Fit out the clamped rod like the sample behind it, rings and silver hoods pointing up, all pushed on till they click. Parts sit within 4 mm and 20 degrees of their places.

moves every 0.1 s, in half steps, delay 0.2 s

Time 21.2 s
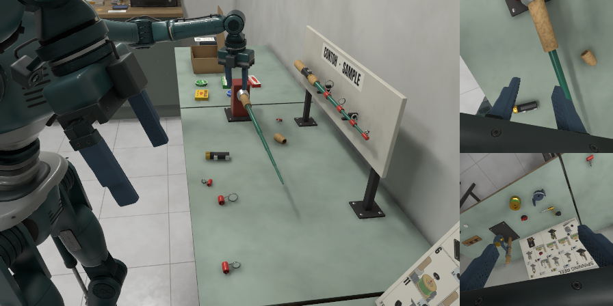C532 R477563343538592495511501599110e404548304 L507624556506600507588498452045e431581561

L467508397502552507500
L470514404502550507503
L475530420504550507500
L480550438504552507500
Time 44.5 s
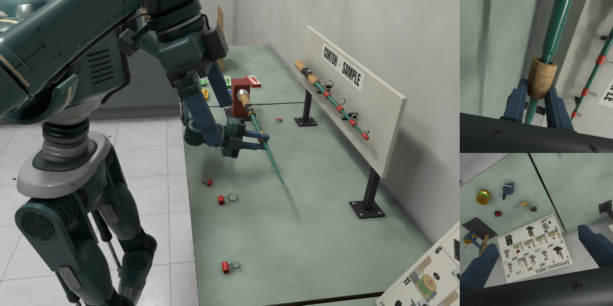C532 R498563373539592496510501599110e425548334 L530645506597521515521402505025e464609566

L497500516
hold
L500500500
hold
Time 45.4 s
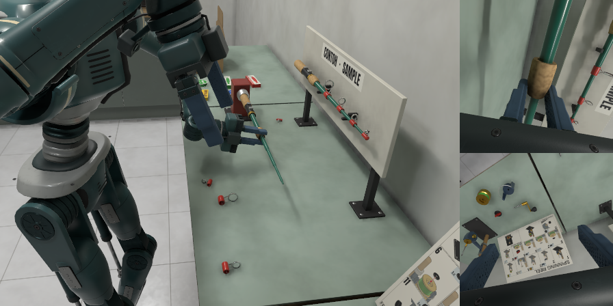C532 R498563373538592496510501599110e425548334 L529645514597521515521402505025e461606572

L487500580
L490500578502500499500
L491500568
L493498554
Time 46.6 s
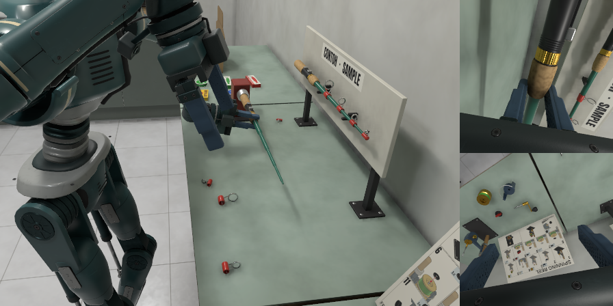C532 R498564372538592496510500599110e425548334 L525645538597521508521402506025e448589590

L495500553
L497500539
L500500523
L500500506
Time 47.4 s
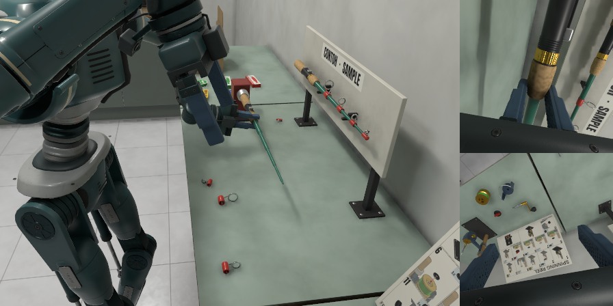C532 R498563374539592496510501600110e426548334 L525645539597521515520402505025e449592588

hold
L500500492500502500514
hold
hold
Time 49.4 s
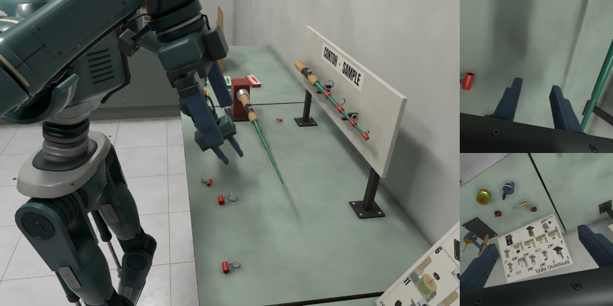C532 R498563373538592495510501599110e425548334 L505654490548587508587451504039e470606563

L470516410494506550500
L472516417493506546503
L478522439494504534500
L487526465497502518500
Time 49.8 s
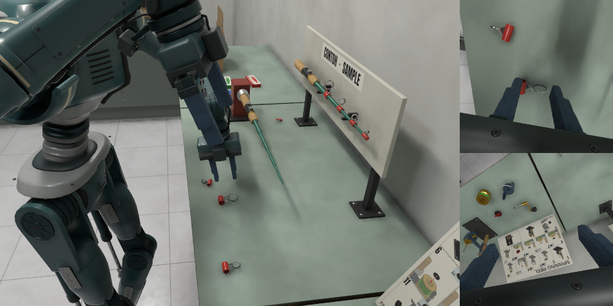C532 R498563373538592495510501599110e425548334 L499657470512599503599488500039e478609544

L496518486498500508500
L499506496499500502500
hold
hold
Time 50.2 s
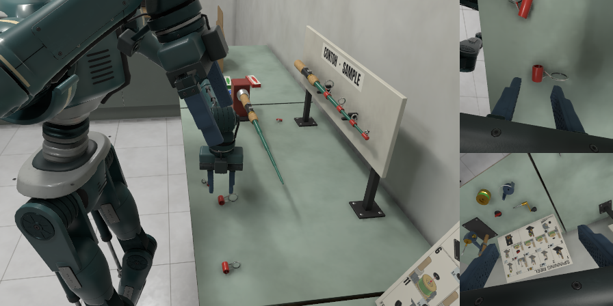C532 R498563373538592495510501599110e425548334 L496661463499600500600501499042e478612536

hold
hold
L501504496500490500500
L504508493500482500497
L505512491500478500500
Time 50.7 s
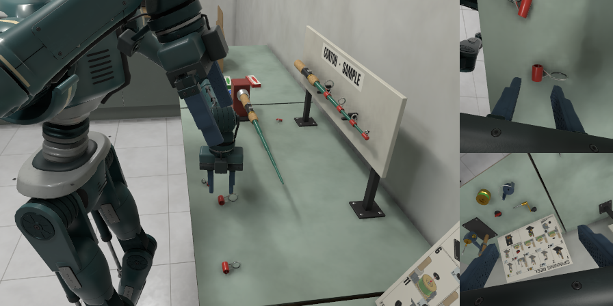C532 R498563373538592496510501599110e425548334 L497661463500600500600500500042e479612535

L503520490498476499493
L502536492498484499500
L501546498500494500495
L500540500
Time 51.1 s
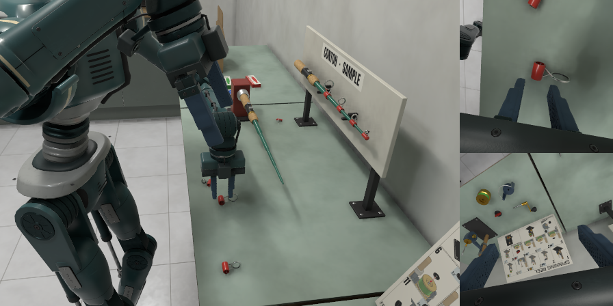C532 R498563373538592496510501599110e425548334 L497665461500600500599500517032e477614533

L500528500
L500514500
hold
hold
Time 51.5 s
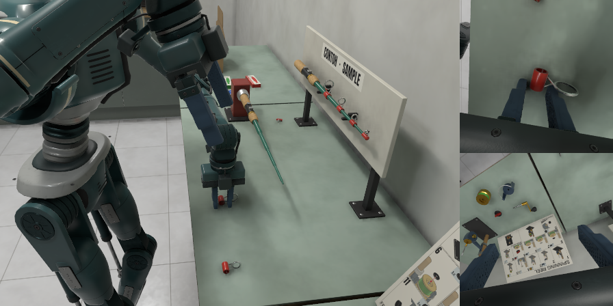C532 R498563373538592496510501599110e425548334 L497672461500600500598500518027e475616532

L498502499500502500497
L498500499500504500500
L498500499500504500497
hold
L500500500500500500497
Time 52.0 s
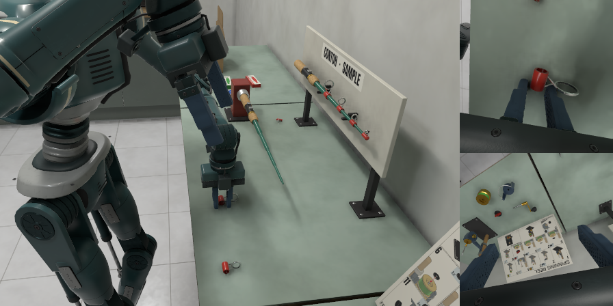C532 R498563373538592496510501599110e425548334 L497672461499600500599501516024e475616532

hold
L500500500500500500497
hold
hold
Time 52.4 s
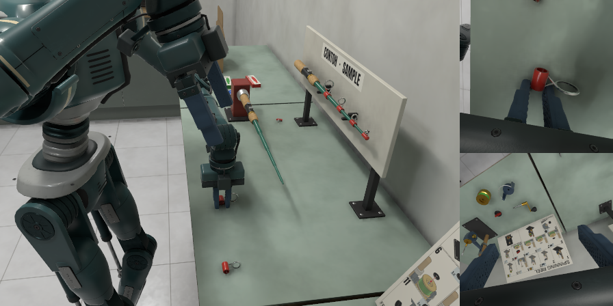C532 R498563373538592496510501599110e425548334 L497672461499600500599501516018e475616532

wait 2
L507476496500500494492
L515452492502500486492
L529446486505500470492
L542456479506500458500
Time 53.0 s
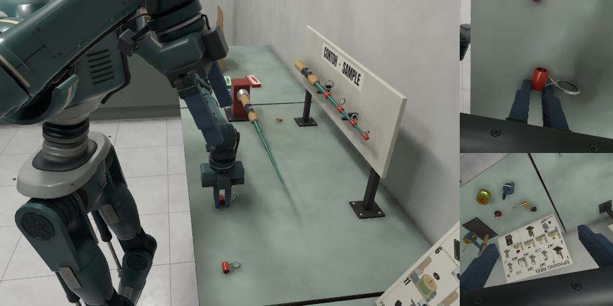C532 R498563373538592496510501599110e425548334 L498670461501600500599499516016e476615532

L551458475508500450500
L553458474509500448500
L551456473509502448500
L549456475509502448500
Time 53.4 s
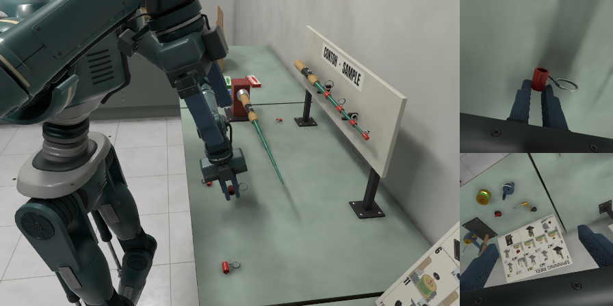C532 R498563373538592495510501599110e425548334 L506660457529595505594470515015e480612528

L551462475509500448500
L551468473508500450500
L553474469508500450500e508482457
L553482469509500448500e504486451
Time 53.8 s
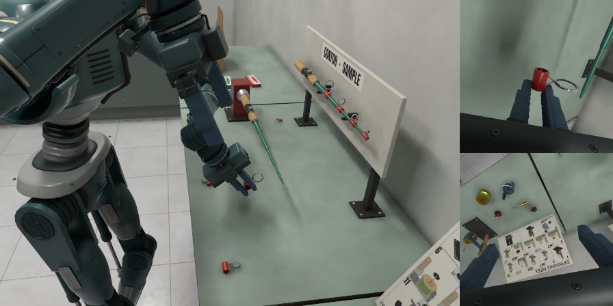C532 R498563373538592495510501599110e425548334 L517651451563577511576436511015e483608520

L555488468507500448500e496492449
L555492468506502450500
L553494469508502450500
L545496474509500455500
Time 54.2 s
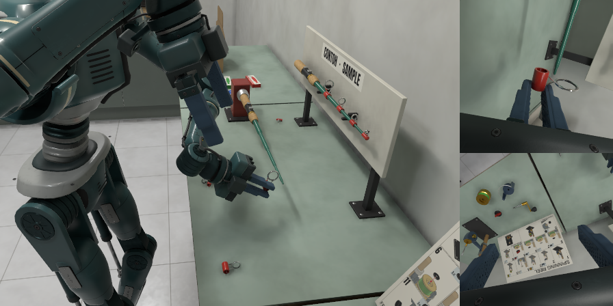C532 R498563373538592495510501599110e425548334 L529647445587546515546411506015e483605509

L532496491506500466500
L516498509504502480500
hold
L500502506501500498500
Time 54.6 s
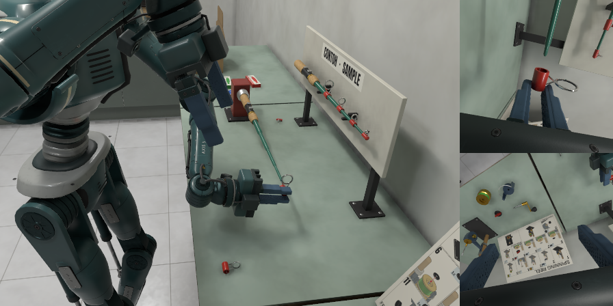C532 R498564373538592496510501599110e425548334 L539645440598514517514401501015e479606498

hold
hold
L500500506499498496500
L499500512501498490500
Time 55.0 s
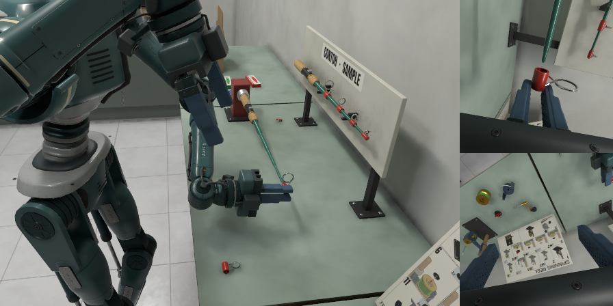C532 R498563373538592496510501599110e425548334 L540645441598510516510401500015e479607499

L497502516502500486500
L498500520501500488500
L495500540500500492500
L492500564
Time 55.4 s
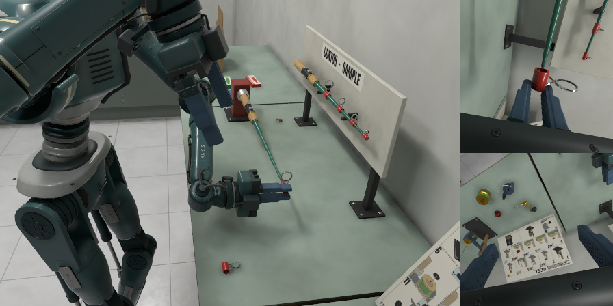C532 R498563373538592496510501599110e425548334 L539645443599504517504400499015e479608500

L490500585e525492578
L487498594e524488584
L486500598e516490588
L487500596e508490586
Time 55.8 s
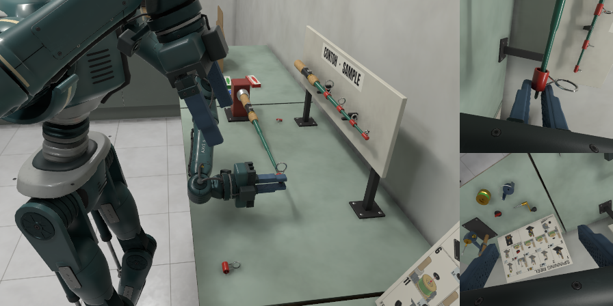C532 R498563373539592496510501599110e425548334 L538645456599500516500400499015e482607512

L487500588e503488576
L488498576e500488565
L492500556
L495500538e491502537
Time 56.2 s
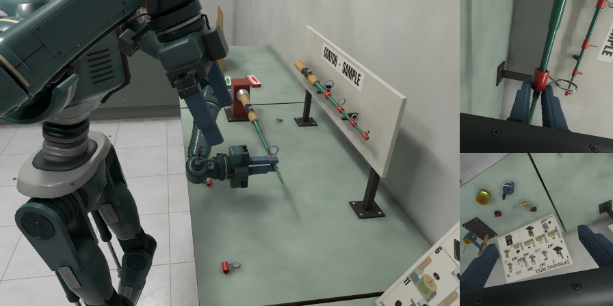C532 R498563373539592496510501599110e425548334 L534645477599500516500400499015e484605531

L496500528e487508532
L495502524e488508528
L497500516
L498500506
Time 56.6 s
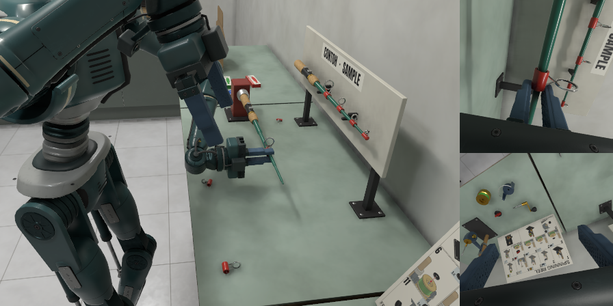C532 R498564373538592496510501599110e425548334 L533645486599500516500400499016e483604540

hold
hold
hold
L495500524
L491500552
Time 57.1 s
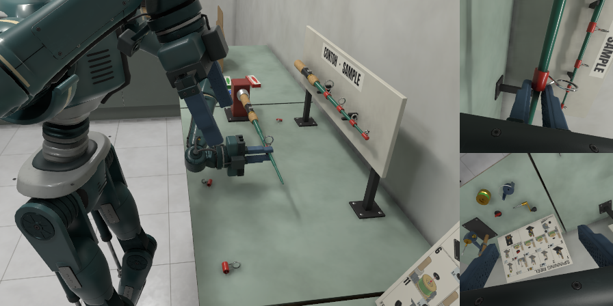C532 R498563373538592496510501599110e425548334 L533645488599500517500400499015e482605542

L489500574e477494566
L487500582e468492574
L490500572
L491500560
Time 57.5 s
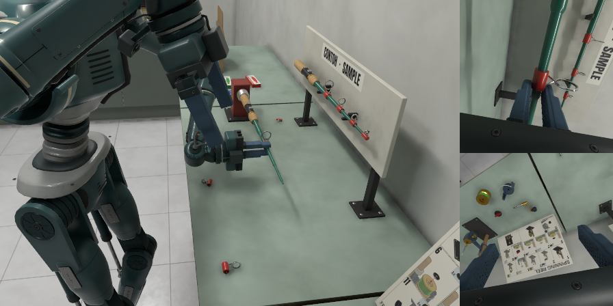C532 R498564373538592496510501599110e425548334 L531645498599500517500400499016e479604551

L493500546
L496500536
L495500540501496498500
L494500550
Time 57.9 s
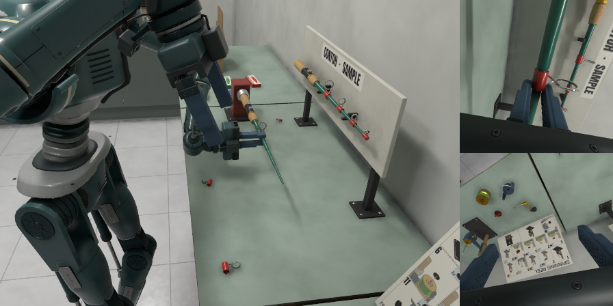C532 R498564373538592496510501599110e425548334 L529645510599500515500400499015e475601562

L494500550
hold
hold
L496500534
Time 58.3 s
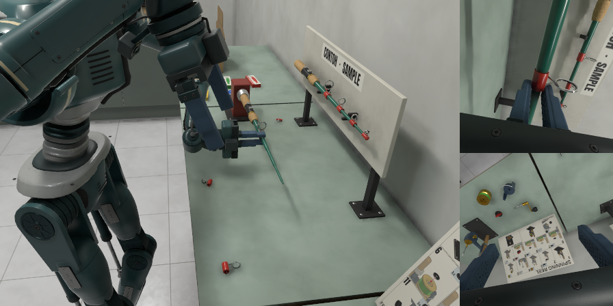C532 R498564372538592496510500599110e425548334 L529645510599500510500400500016e474599565

L498500520
L500500506e510508480
L501500496
L501500496
